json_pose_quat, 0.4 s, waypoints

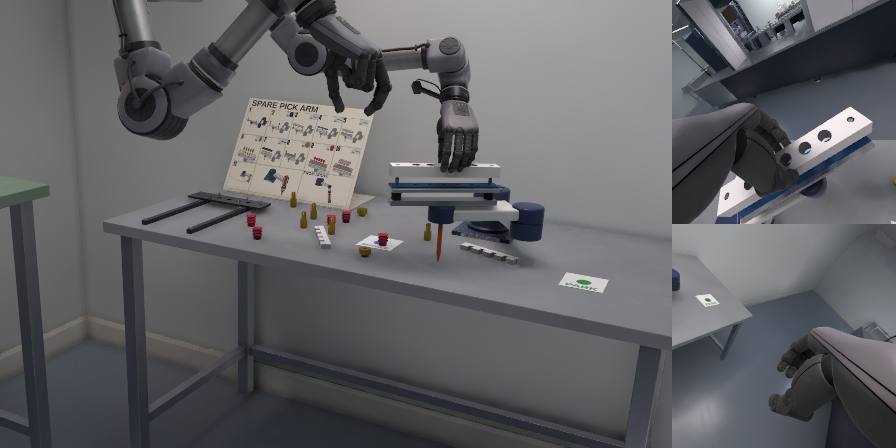R 480 -320 408, 1 0 -100, 100 -1 1, 32, tips 15 23 124, 23 71 125, 5 71 125, -11 40 66, -27 37 59. L 597 155 231, -9 -4 -99, -33 95 -1, 30, tips 15 -24 124, 22 -69 126, 5 -69 126, -13 -69 122, -32 -64 110. Base. Camera 691 -1491 564, -19 94 -28, 98 21 3
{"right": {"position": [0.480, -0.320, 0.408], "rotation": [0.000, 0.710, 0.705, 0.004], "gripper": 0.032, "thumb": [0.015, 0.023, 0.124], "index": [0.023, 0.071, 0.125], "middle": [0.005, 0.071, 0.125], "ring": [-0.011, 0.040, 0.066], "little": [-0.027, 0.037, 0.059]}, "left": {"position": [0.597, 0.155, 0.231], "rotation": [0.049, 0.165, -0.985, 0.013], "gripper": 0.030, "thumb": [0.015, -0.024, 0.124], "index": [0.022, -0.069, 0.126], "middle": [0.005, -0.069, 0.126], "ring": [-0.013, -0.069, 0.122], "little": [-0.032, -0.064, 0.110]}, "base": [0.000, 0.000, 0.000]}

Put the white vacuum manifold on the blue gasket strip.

{"right": {"position": [0.480, -0.321, 0.408], "rotation": [0.000, 0.706, 0.708, 0.002], "index": [0.023, 0.070, 0.125], "ring": [-0.012, 0.040, 0.065], "little": [-0.027, 0.038, 0.059]}, "left": {"position": [0.597, 0.155, 0.211], "rotation": [0.048, 0.163, -0.985, 0.013], "gripper": 0.015, "thumb": [0.019, -0.054, 0.114], "index": [0.021, -0.052, 0.121], "middle": [0.005, -0.060, 0.122], "ring": [-0.013, -0.064, 0.121]}}
